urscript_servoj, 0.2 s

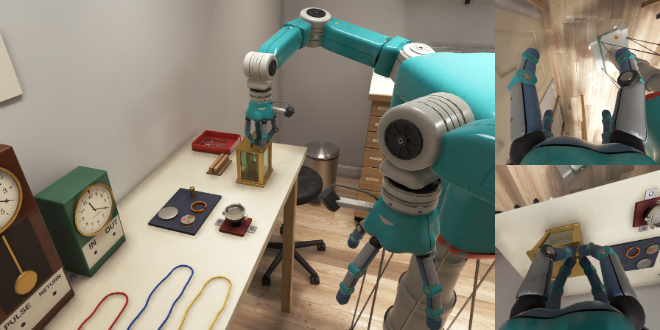R joints 95 61 -89 104 -77 78 -133, 455 -227 156, 1 0 -100, 98 22 1, 11, tips 0 -12 122, 12 0 122, 0 12 122, -12 0 122. L joints 81 98 -61 135 -67 91 -9, 299 340 235, 0 0 -100, 40 -91 0, 126, tips 0 73 123, 73 0 123, 0 -73 123, -73 0 123. Torso joints 505. Base. Camera 473 663 604, 2 -86 -51, -100 -1 -3
servoj([1.6588, 1.0729, -1.5488, 1.8218, -1.3509, 1.3641, -2.3193]) # right
rq_move(234) # right
set_thumb([0.000, -0.012, 0.122]) # right
set_index([0.012, 0.000, 0.122]) # right
set_middle([0.000, 0.012, 0.122]) # right
set_ring([-0.012, 0.000, 0.122]) # right
servoj([1.4224, 1.7104, -1.0590, 2.3503, -1.1626, 1.5898, -0.1620]) # left
rq_move(0) # left
set_thumb([0.000, 0.073, 0.123]) # left
set_index([0.073, 0.000, 0.123]) # left
set_middle([0.000, -0.073, 0.123]) # left
set_ring([-0.073, 0.000, 0.123]) # left
set_torso([0.505])
set_base([0.000, 0.000, 0.0000])

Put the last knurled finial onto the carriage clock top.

servoj([1.6381, 1.0672, -1.5499, 1.8253, -1.3687, 1.3561, -2.3688]) # right
rq_move(255) # right
set_thumb([0.000, -0.003, 0.117]) # right
set_index([-0.003, 0.000, 0.114]) # right
set_middle([0.000, -0.002, 0.114]) # right
set_ring([0.002, 0.000, 0.114]) # right
servoj([1.4225, 1.7108, -1.0589, 2.3520, -1.1626, 1.5896, -0.1607]) # left
set_base([0.000, 0.000, 0.0004])
